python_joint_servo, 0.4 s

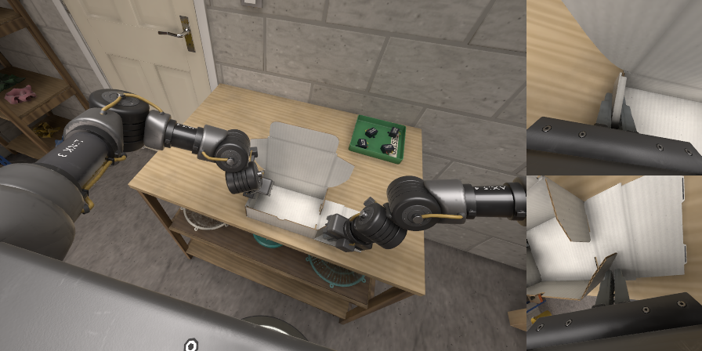R joints 80 25 -117 115 -42 -31 -8, 437 -89 24, 21 32 -92, -5 -94 -34, 4. L joints 74 25 -107 102 -55 -47 -28, 555 150 22, 51 -5 -86, -9 -100 0, 10. Torso joints 778. Base. Head 15 52. Camera 121 19 666, 59 16 -79, 27 -96 0
right.servo_j([1.388, 0.442, -2.034, 2.006, -0.739, -0.536, -0.144])
right.gripper.move(0.004)
left.servo_j([1.295, 0.443, -1.863, 1.780, -0.956, -0.822, -0.497])
left.gripper.move(0.010)
torso.move(0.778)
base.move(0.000, 0.000, 0.000)
head.move(0.269, 0.914)

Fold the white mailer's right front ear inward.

right.servo_j([1.396, 0.323, -1.970, 1.796, -0.793, -0.308, -0.122])
right.gripper.move(0.001)
left.servo_j([1.286, 0.450, -1.873, 1.787, -0.915, -0.848, -0.532])
left.gripper.move(0.009)
